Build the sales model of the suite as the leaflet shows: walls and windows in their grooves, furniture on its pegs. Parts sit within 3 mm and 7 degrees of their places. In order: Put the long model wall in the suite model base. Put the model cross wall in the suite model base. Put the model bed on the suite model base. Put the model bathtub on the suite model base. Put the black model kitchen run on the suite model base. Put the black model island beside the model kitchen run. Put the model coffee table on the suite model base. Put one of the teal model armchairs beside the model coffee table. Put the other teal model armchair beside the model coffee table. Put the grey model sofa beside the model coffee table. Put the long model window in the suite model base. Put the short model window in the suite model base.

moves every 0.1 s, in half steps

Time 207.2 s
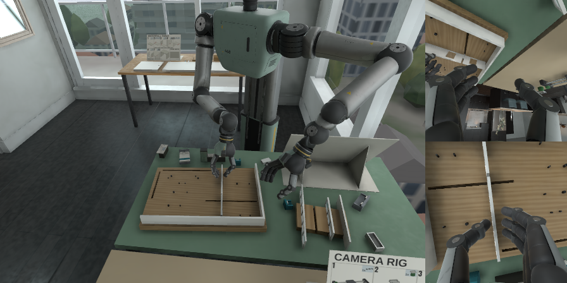C537 R511688449486592463401488507019t500481645i523518647m500517647r477517646e486645554 L554658400447583481534500406065t500543645i523459646m500460647r477460646e651567450

R489434499497500500500 L552498507502480496500t500489500i500511500m500511500r500511500
R472426496493502498500 L565500506503474494500t500488500i500512500m500512500r500512500
R445426493486506496500 L576502507506470495500t500488500i500512500m500512500r500512500
R424436490482510495500 L579504507506468495500t500488500i500512500m500512500r500512500
R411446488480510496500 L582506507506468495500t500497500i500501500m500501500r500501500
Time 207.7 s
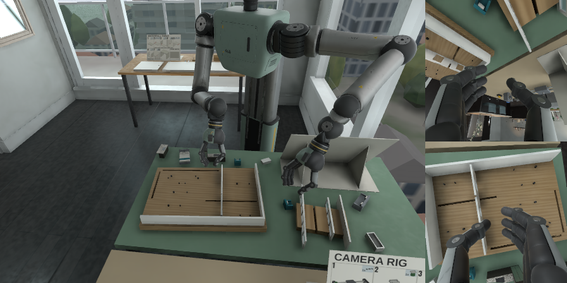C537 R500671446487589455401492513019t500481645i523518647m500517647r477517646e483646556 L572659401456586473556502417035t500528645i523475647m500476647r477475647e658563460

R406456491478508496500 L582506507507468493500t500495499i500502500m500502500r500502500e524496538
R402464496478508496500 L583510506507466493500t500498500i500502500m500502500r500502500e522496539
R402470502476508497500 L585512504506466495500t500495500i500505500m500505500r500505500
R401472506476508497500 L585516507507468496500t500495500i500505500r500505500
R399474510475508499500e528512526 L585518507507468496500t500497499i500501499m500502499r500502499
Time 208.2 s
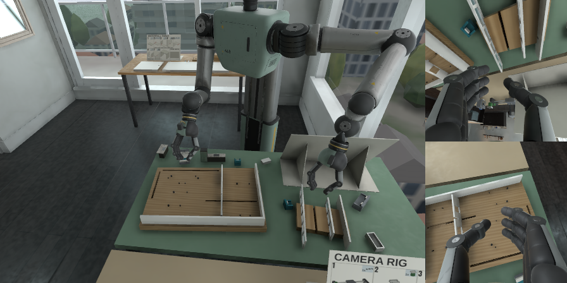C537 R470660445486577437402500522019t500481645i523518647m500517647r477517647e487649564 L597664401471590467581505441024t500522645i523480647m500480647r477480647e664561471

R399480516475506499500e537510520 L586522506507468496500t500499500i500501500m500501500r500501500
R397482523476504500500 L585528504509466498500t500499500m500501500r500501500
R401484530476502500500e547500495 L580536506509468498500t500496499i500503500m500503500r500502500
R402482537476502500500e511500498 L576546504509470498500t500494498m500504499r500503499
R404476546477500502500e477500504 L566556505506474497500t500500501i500501500m500499500r500500501
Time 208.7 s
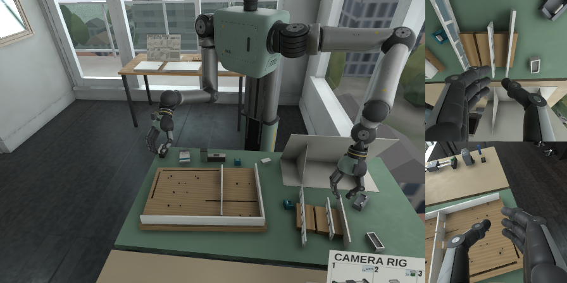C537 R443655451484560422403506524019t500481645i523518647m500517647r477517647e497650566 L620675401482593468595507468017t500518644i523482646m500483646r477482646e666560475

R412464552479496503500e465498497 L548558505504482499500t500502501m500498500r500499500
R424450556480494502500e461494487 L528552504501490499500
R438438556483492502500e445492487 L511542503
R449430560487490504500e413492520 L506528503
R457428566490490504500e382488561 L501518504
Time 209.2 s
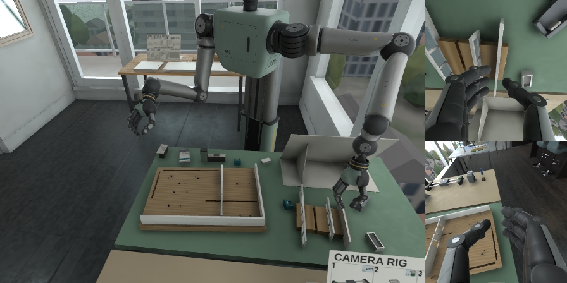C537 R426642465487547413402506518019t500481645i523518647m500518647r477517647e483649567 L625687402485594469596507475022t500520645i523482646m500481646r477481646e663563469

R462426572493488504500e371478590 L498512504
R469426576496486504500e372464602 L498508504
R480428580498484504500e381450610 L500504503
R490432582501484504500e394436615 L501502501
R498434585504484504500e403420620
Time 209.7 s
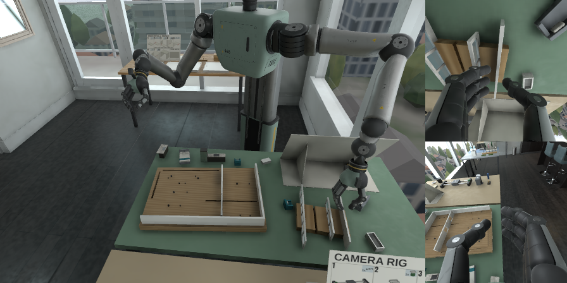C537 R419623486496545411400503506019t500481645i523518647m500518647r477517647e450638595 L625690402485594468596507474022t500520645i523482646m500481646r477481646e662564467

R504442582508484503500e420412615
R509454576510486502500e439410603 L500498503
R511466563510490502500e459418588
R509476546507492502500e472432568
R506486530504494502500e485452543
